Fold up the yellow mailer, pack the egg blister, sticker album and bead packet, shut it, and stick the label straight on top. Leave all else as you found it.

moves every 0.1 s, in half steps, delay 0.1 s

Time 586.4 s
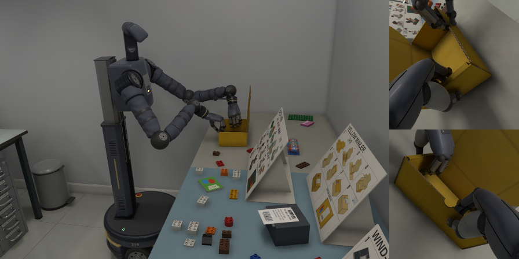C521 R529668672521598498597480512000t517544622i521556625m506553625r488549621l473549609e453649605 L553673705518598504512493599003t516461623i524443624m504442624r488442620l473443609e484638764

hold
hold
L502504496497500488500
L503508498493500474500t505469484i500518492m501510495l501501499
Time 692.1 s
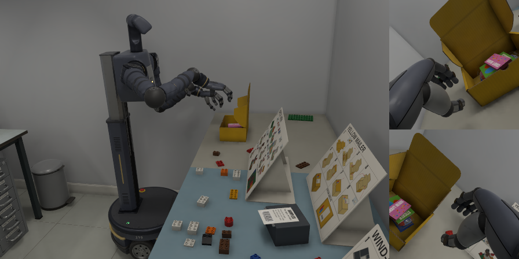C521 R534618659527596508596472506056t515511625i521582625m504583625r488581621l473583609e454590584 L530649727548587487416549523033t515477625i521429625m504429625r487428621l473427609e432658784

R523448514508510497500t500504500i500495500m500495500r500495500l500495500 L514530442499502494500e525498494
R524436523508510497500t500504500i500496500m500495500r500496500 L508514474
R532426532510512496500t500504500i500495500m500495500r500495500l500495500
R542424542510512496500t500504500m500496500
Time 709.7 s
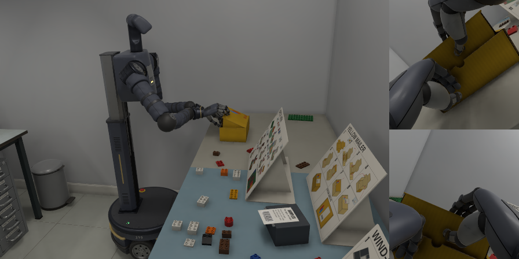C521 R539650694579558519560421488034t516521624i521569625m504570625r488574622l473568610e462629612 L531670710555581479425559530003t515462624i521444625m504444625r487443622l472442609e429658782

R498510501492512498500t500499500i500501500m500501500r500501500l500501500
R499510503492512498500t499504500i500498500m500499500r500496500
R501510502495512503500t499508499i500495499m500498500r500490500
R499508503496508509500
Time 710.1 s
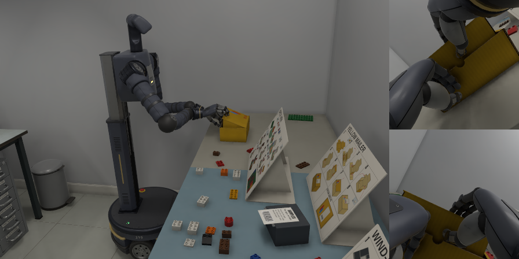C521 R539652694581558510558420487035t516521624i521570626m504571625r488574622l473569609e462632616 L531670710555581479425559530003t515462624i521444625m504444625r487443622l472442609e429658782

R498506501497508514500t500508499i500495499m500497499r500498500e511500510
R498504501496508517500t500507499i500496499r500498499
R499504503498506520500i500496499m500498500r500497499
R499504503499506524500i500495499m500498500r500497499
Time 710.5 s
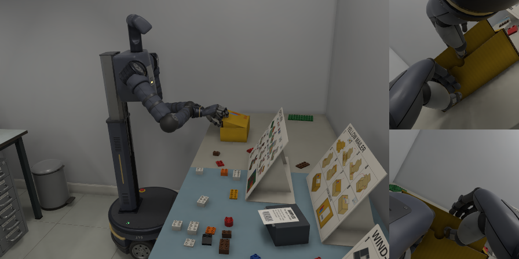C521 R538653694576565503565425485026t516526624i521566625m504569625r488569622l473569609e464633618 L531670710555581479425559530004t515462624i521444625m504444625r487443622l472442609e429659782

R498500501500506531500m500497500
R497500502502504534500i500497500m500498500
R495498503503502536500t500499500i500501500m500501500r500501500e518486506
R495500503503502536500i500502500
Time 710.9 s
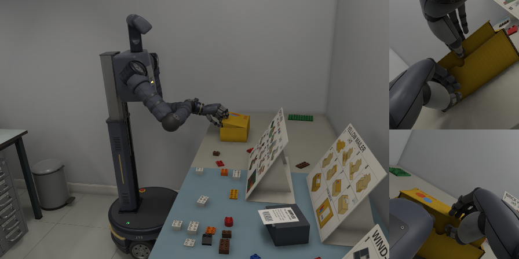C521 R537654695560580501578441482020t516530623i521563625m504567625r488566621l473569609e466632620 L532670710555581479425559530004t515462624i521444625m504444625r487443622l472442609e429659782

R497500502503504536500t500496500i500504500m500502499r500503501l500502500
R497502502502504537500t500499500i500501500m500499499r500501501l500501500
R497508502502502534500t500498500i500502500m500499499r500502500l500502500
R498514501506500532500t500497500i500502500m500501500r500502500l500502500e513490506
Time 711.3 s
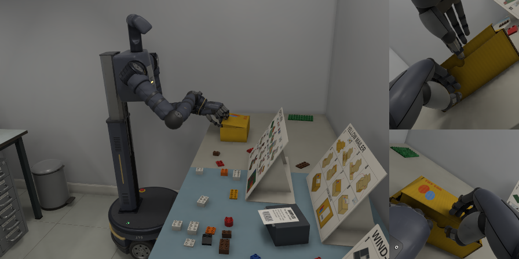C521 R536655695537593502591464479026t515527623i521566625m504571625r488568622l473570609e470630623 L532670710555581479425559530004t515462624i521444625m504444625r487443622l472442609e429658782

R500520500506500529500m500501500
R500522500504500526500
R500516500503500517500r500501500
hold
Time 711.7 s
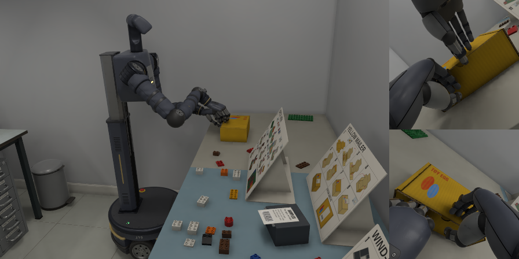C521 R535659695516599505596485478030t515525623i521568625m504572625r488570622l473572609e472628624 L531670710555581479425559530004t515462624i521444625m504444625r487443622l472442609e429658782

hold
R494478483499496498500t500498501i500502501m500498501r500501500l499502500 L487478513
R489454460498490497500t500503500i500499500m500500501r500499500l499500500 L476458529500496500500t500502500i500498500m500498500r500498500l500498500
R483440435496482493500t501513498i500493499m500498500 L483448548500484500500
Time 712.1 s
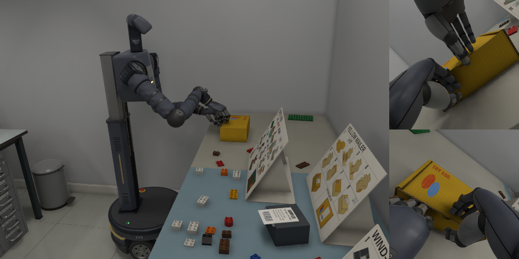C521 R534658694514599506597488479031t515524624i521569625m504572625r488571622l473572609e472628623 L531668711555581479425559530004t515462624i521444625m504444625r487443622l472442609e429658784

R478444419496478493500t501519496i500490498m500496499r500497500l500497500e464452404 L500448561500472500500t500504500i500497500m500496500r500496500l500496500
R476446411496476493500t500499501i500500501m500499500l500498500 L511446566499468498500e489504486
R476448409496474493500t500502500i500498500m500496500r500497500l500497500 L513448570501466497500t500504500i500496500m500496500r500497500l500496500e508500502
R477448410493474493500t499490503i500504501m500498501 L514448571502466499500i500497500r500498500e514500500
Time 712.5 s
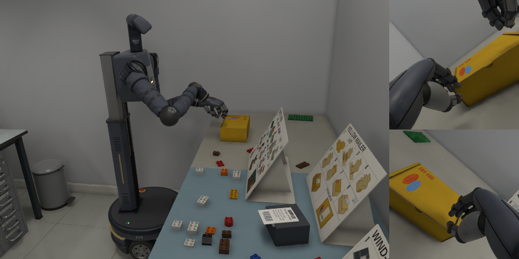C521 R530646678518598505598482494013t516537622i521562624m504569625r488568622l473571609e465618604 L530657724558580488421560516010t515466624i521441625m504440625r487440622l473438609e424658784

R478446415493476493500t500501500i500498500m500499500r500498500l500497500 L514446571502466499500t500503500i500496500m500497500r500497500l500497500e521500496
R478452422496478493500t501510498i500494499m500498499 L514446571501464497500e525500494
R482462433497482495500t500498501i500501501m500498500r500499500 L514446571501464497500t501503500i500497500m500497500r500496500l500497500e533498496
R489478460498490497500i500503500 L514448569500466500500e535498492
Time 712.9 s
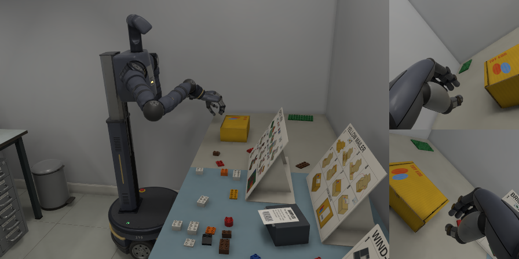C521 R525635660523597504596477513015t516534623i521562625m504567625r488566622l472568609e449604585 L533646740561580503421561496017t514469624i521437625m504437625r487437622l473434609e428658784

R497492488 L514448569500466500500t500503500i500497500m500497500r500497500l500497500e548494505
L514452564502470499500e548494505
L511460556502474499500t500502500e537496496
L506476532500484500500e521498492
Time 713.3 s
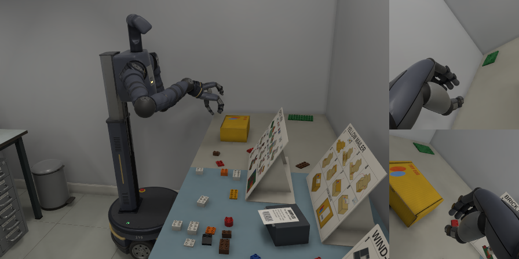C521 R524632655524597504595475518020t515530625i521565625m504565625r488566622l472567609e443600582 L535635755559579517424561477023t515472624i521434625m504434625r487433622l473431609e438657785

L501490509500494500500
hold
hold
hold
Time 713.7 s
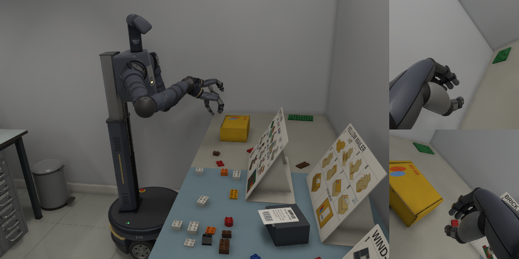C521 R524632655524597504595475518021t515529625i521565625m504565625r488566622l472567609e443600582 L536631759557579522426561472025t515473624i521433625m504433625r487433622l473431609e440657783

B500500497
B500500491
B500500484
B500500478
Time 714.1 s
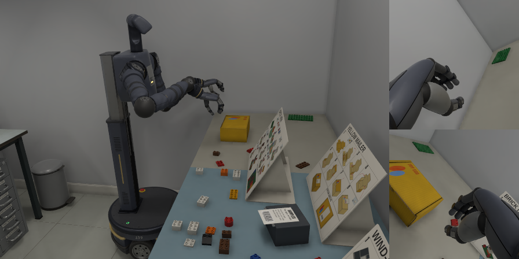C521 R523632654524597504596476517021t515529625i521565625m504565625r488566622l472567609e442600581 L537632758558579521426561473025t515473624i521433625m504433625r487433622l473431609e441657783

R499498498 L501500497 B500500472
B500500466
R499500498 B500500460
B500500454
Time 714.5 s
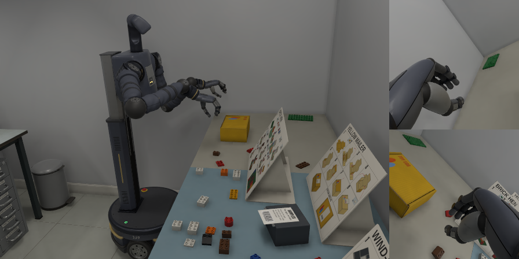C521 R518632644524597502597476509021t515529625i521565625m504565625r488566622l472567609e431599578 L540632747559579516424561479025t515473624i521433625m504433625r487433622l473431609e447657780

R499500498 B500500449
B500500444
B500500439
L499500498 B500500435
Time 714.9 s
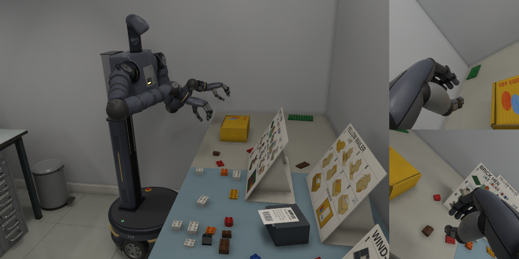C521 R506632628524597498597476495021t515529625i521565625m504565625r488566622l472567609e410599576 L543632726561579507422561490025t515473624i521433625m504433625r487433622l473431609e456657772

B500500431
B500500427
R497500499 B500500424
B500500421
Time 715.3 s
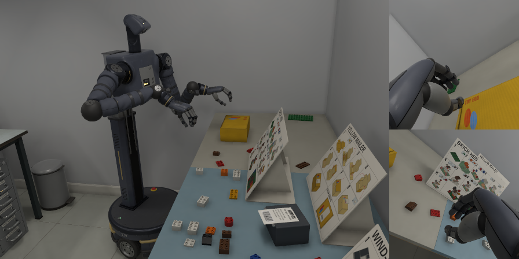C521 R486632608524597494594476475021t515529625i521565625m504565625r488566622l472567609e382599577 L543632696561579495421561507025t515473624i521433625m504433625r487433622l473431609e467657760

B500500419
B500500417
B500500415
B500500414
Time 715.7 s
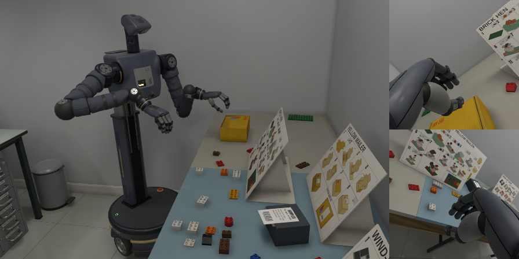C521 R458632591521597488585476453021t515529625i521565625m504565625r488566622l472567609e349599586 L534632664558579480425561525025t515473624i521433625m504433625r487433622l473431609e476657743

B500500414
B500500414
B500500414
B500500415
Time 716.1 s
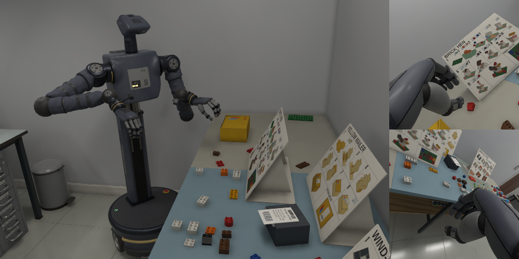C521 R425632581518597483570476433021t515529625i521565625m504565625r488566622l472567609e318599604 L517632632551579466434561544025t515473624i521433625m504433625r487433622l473431609e481657724

B500500416
B500500418
B500500421
B500500424
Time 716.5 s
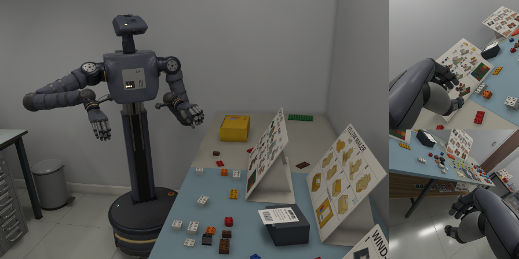C521 R391632580513597479551476418021t515529625i521565625m504565625r488566622l472567609e294599629 L493632606541579455447561559025t515473624i521433625m504433625r487433622l473431609e481657704

B500500427
B500500431
B500500435
B500500439
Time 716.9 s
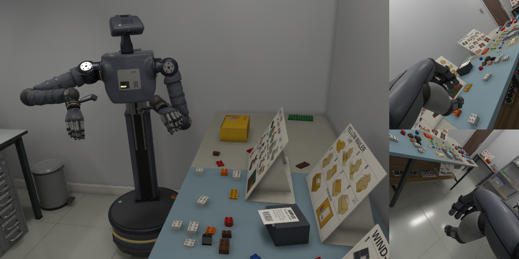C521 R362632586508597477532476408021t515529625i521565625m504565625r488566622l472567609e278599655 L467632589530579447461561569025t515473624i521433625m504433625r487433622l473431609e477657687

R502500499 B500500444
B500500449
B500500454
L503500501 B500500460
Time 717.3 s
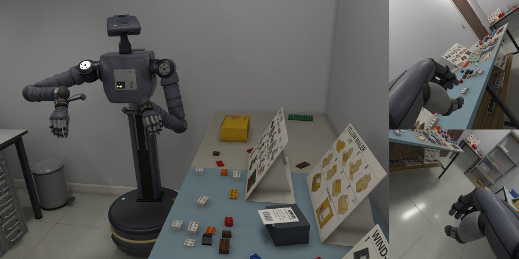C521 R341632594504597476516476404021t515529625i521565625m504565625r488566622l472567609e270599677 L445632580521579442474561574025t515473624i521433625m504433625r487433622l473431609e471657675

R503498501 B500500466
B500500472
R502500499 B500500478
B500500485
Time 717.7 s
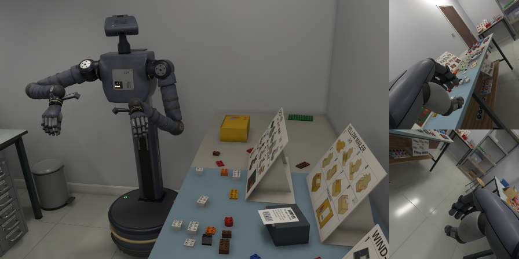C521 R329632602501597476506476403021t515529625i521565625m504565625r488566622l472567609e267599691 L431632576514579440482561577025t515473624i521433625m504433625r487433622l473431609e467657668

R502500499 L503500501 B500500491
B501500497
B506500502
B514500507
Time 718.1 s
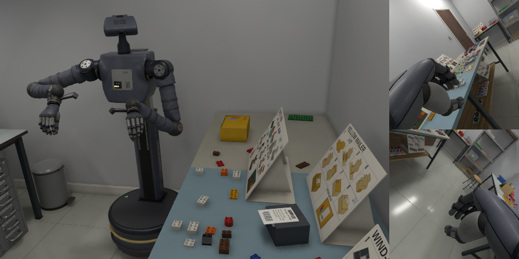C521 R326632604501597475502475403021t515529625i521565625m504565625r488566622l472567609e266600695 L426632575512579440484561577025t515473624i521433625m504433625r487433622l473431609e466657666

B523500510
B531500514
B539501517
R501502497 B547501521
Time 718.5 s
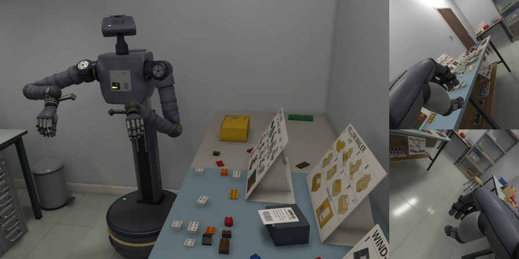C521 R326632593501597475505475403021t515529625i521565625m504565625r488566622l472567609e265600683 L428631567514579440482561577025t515473624i521433625m504433625r487433622l473431609e465657659

B553501521
B558501523
R501502497 L501502497 B563501526
B567502528
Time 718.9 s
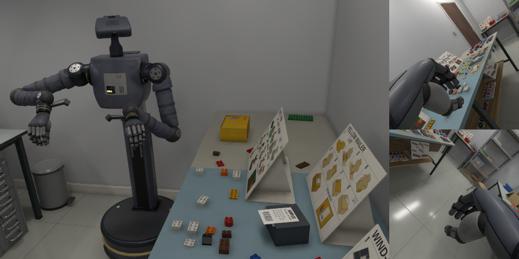C521 R330632567503597476511475404021t515529625i521565625m504565625r488566622l472567609e262600652 L433632547518579441477561576025t515473624i521433625m504433625r487433622l473431609e464657641

B570502530
B571502529
L502500499 B571502528
R500498500500498500500 B570502528
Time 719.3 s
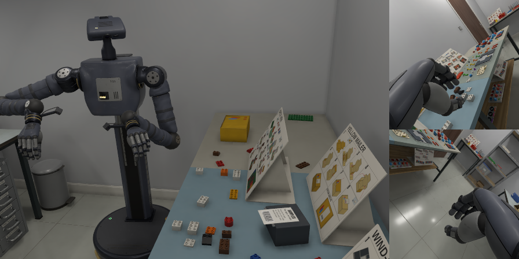C521 R338632532505597476520476405021t515529625i521565625m504565625r488566622l472567609e263600611 L442632521523579443471561573025t515473624i521433625m504433625r487433622l473431609e465657618

B568502527
R501498502500500500500 B564502526
R501500502 B560502525
B555501522
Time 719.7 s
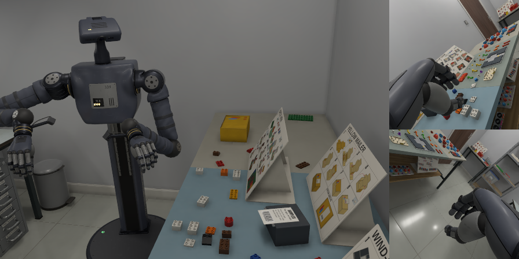C521 R348632498507597477528476407021t515529625i521565625m504565625r488566622l472567609e266599571 L453632496528579445465561571025t515473624i521433625m504433625r487433622l473431609e467657595

B549501519
B542501517
L498498504 B534501514
B526500509
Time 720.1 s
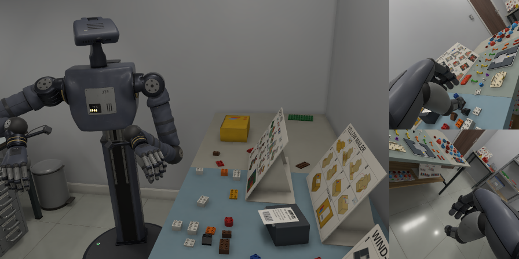C521 R357632473508597477534476409021t515529625i521565625m504565625r488566622l472567609e271600541 L462632479531579447460561568025t515473624i521433625m504433625r487433622l473431609e470657578

B517500506
B508500504
hold
hold
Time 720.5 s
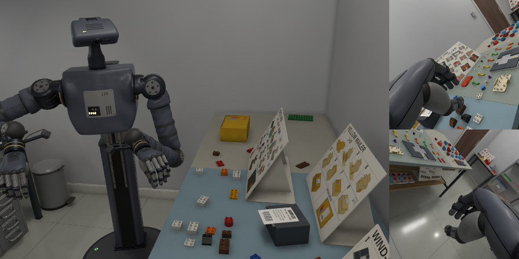C521 R360632465509597478536476410021t515529625i521565625m504565625r488566622l472567609e273600531 L465632472532579448459561568025t515473624i521433625m504433625r487433622l473431609e471657571

R499498503 L501498502
hold
hold
hold
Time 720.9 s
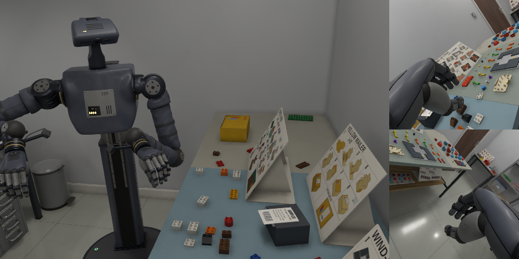C521 R360632465509597477536476410021t515529625i521565625m504565625r488566622l472567609e273599531 L465632472532579448459561567025t515473624i521433625m504433625r487433622l473431609e471657571

hold
L516508499498488497500
L532518499496476493500
L543524497495470491500e506498501
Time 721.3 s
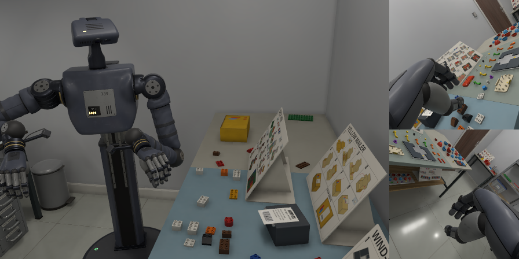C521 R361632465509597477536476410021t515529625i521565625m504565625r488566622l472567609e273599531 L467632473534578448457562566025t515473624i521433625m504433625r487433622l473431609e471657571

L550524497494468490500e523494491
L554522497494466487500e516494488
L552522496495466489500e499498487
L551522494494466490500e492500484
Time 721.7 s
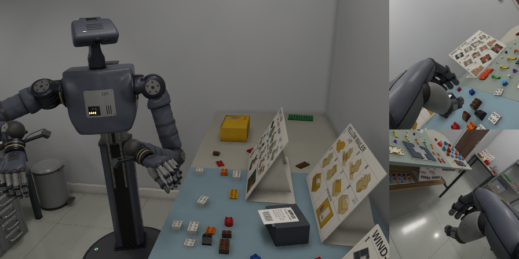C521 R361632465509597477536476410021t515529625i521565625m504565625r488566622l472567609e273599531 L478637472552573455448568552025t515473624i521433625m504433625r487433622l473431609e473656571

L550522493494466490500
L551522492495466489500
L553524491495468489500e504490469
L556526489495466489500e511488465
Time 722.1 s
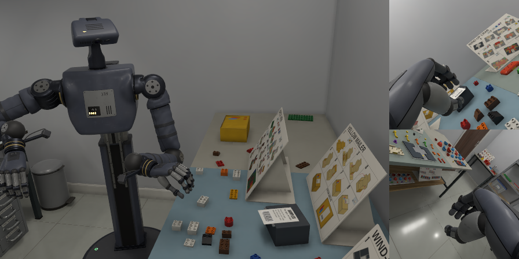C521 R360632465509597477536476410021t515529625i521565625m504565625r488566622l472567609e273600531 L489641471567567467443574535025t515473624i521433625m504433625r487433622l473431609e471656566

L563528487495466489500
L570530485495466489500
L578532485495468489500
L587536484496470490500
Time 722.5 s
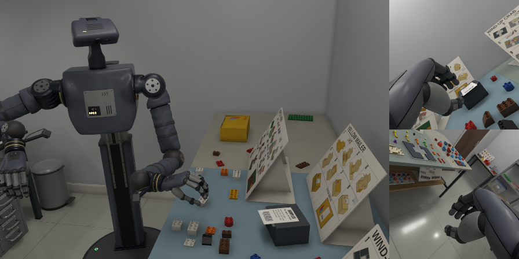C521 R361632465509597477536476410021t515529625i521565625m504565625r488566622l472567609e273600531 L503647469579559483443580517025t515473624i521433625m504433625r487433622l473431609e472654558

L593538483496472490500
L597536485495474491500
L595534486496478493500
L586530487499482494500
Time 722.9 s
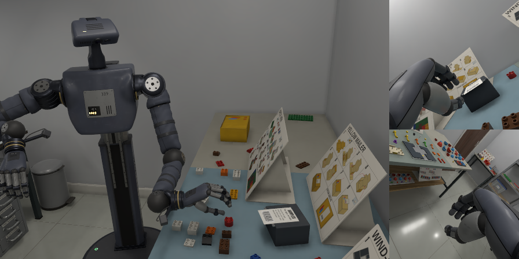C521 R361632465509597477536476410021t515529625i521565625m504565625r488566622l472567609e273600531 L523655466585553499447585502025t515473624i521433625m504433625r487433622l473431609e474649548

L572526491500486496500
L542516495499492498500
hold
L500500500
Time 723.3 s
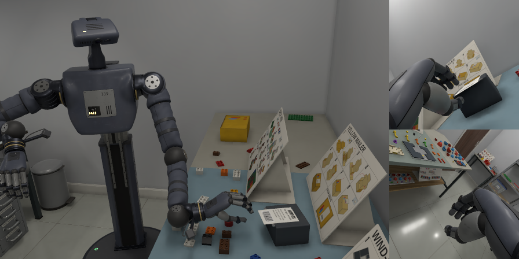C521 R361632465509597477536476410021t515529625i521565625m504565625r488566622l472567609e273600531 L538660464586550508451587496025t515473624i521433625m504433625r487433622l473431609e477642538

hold
L503500501
L522506501
L540512501
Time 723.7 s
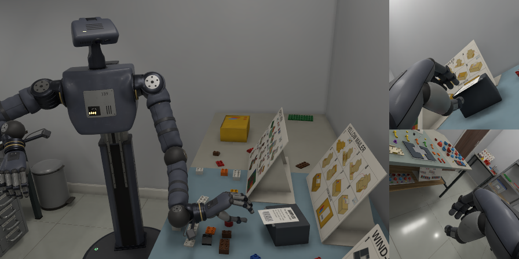C521 R360632465509597477536476410021t515529625i521565625m504565625r488566622l472567609e273600531 L538660464586550508450587496025t515473624i521433625m504433625r487433622l473431609e477642538

L546512502
L542508502
L534504502
L528500504
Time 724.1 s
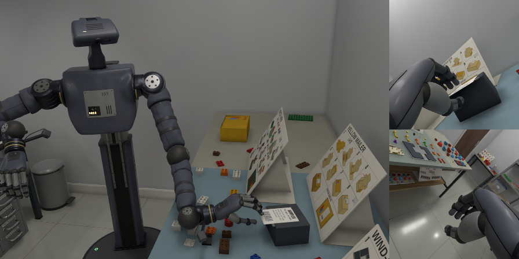C521 R361632465509597477536476410021t515529625i521565625m504565625r488566622l472567609e273600531 L547662464586550508450587496025t515473624i521433625m504433625r487433622l473431609e480640537

L515500502
L506500501
hold
Lt500496500i500504500m500504500r500505500l500504500
Lt500495500m500505500r500506500l500505500
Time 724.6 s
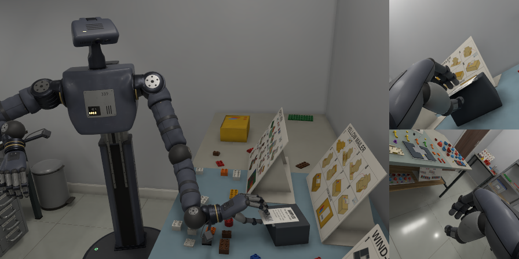C521 R361632465509597477536476410021t515529625i521565625m504565625r488566622l472567609e273600531 L551663465586550508450587496025t515473624i521433625m504433625r487433622l473431609e481639536

Lt500495500i500505500r500506500l500505500
Lt500496500i500505500m500505500r500506500l500505500
Lt500496500i500505500m500505500r500506500l500505500
Lt500496500i500505500m500505500r500506500l500505500
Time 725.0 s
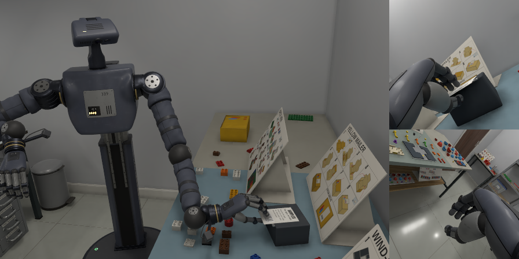C521 R361632465509597477536476410021t515529625i521565625m504565625r488566622l472567609e273600531 L551663465586550508450587496014t515468624i521439625m504439625r487440622l473437609e481639536

Lt500496500i500505500m500505500r500506499l500506500
Lt500496500i500505500m500505500r500505499l500505500
Lt500496500i500505500m500505500l500506500
Lt500496500i500503500m500500499
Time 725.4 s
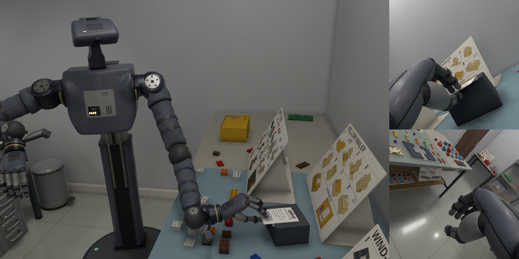C521 R361632465509597477536476410021t515529625i521565625m504565625r488566622l472567609e273600531 L551662465586550508450587496004t515463624i521444626m504445626r487447621l473444609e481639536

Lt500494500i500500499
Lt500496499i500504499m500503499r500505500l500504500
Lt501491497i499507498m500504500r501501500
Lt502487495i499510497m501506499r501503499
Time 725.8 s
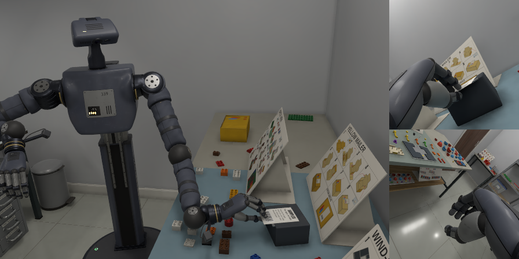C521 R360632465509597477536476410021t515529625i521565625m504565625r488566622l472567609e273600531 L551662464586550508450587496002t515462625i521445626m504445625r487448622l473448610e481639536

Lt502484493r501504499
Lt501485494r500502499
L500504500m500505498r501503499
L487500498r501504498
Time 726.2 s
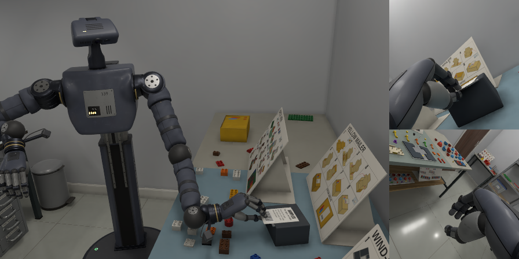C521 R360632465509597477536476410021t515529625i521565625m504565625r488566622l472567609e273600531 L551662465587549508451587496000t515461624i521447626m504447626r487449622l473451610e481639536

L473496498r501503499
L460492496t501488495m500505497
L451486493
R491500501 L444482490
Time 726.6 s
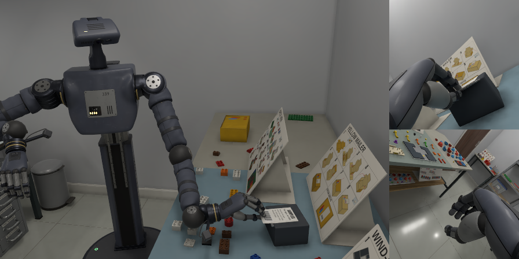C521 R362632465509597477536476410021t515529625i521565625m504565625r488566622l472567609e273600531 L549661465586550509451587496000t516460624i521447626m504447626r488449622l473451610e481640538

L459484495t501488496m500503499
L468482498
R507500500 L474472500
L474456500
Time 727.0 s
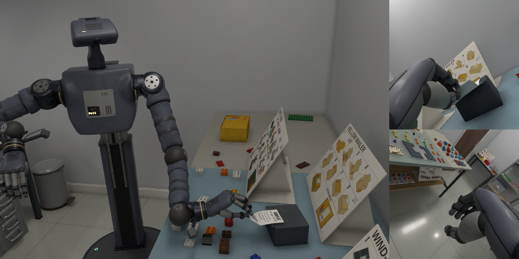C521 R360632465509597477536476410021t515529625i521565625m504565625r488566622l472567609e273599531 L538657463586550508450587496000t516458623i521447626m504448625r488452621l473451610e477642538

R498500501 L476444499
L477434498
L483430499
L485428498
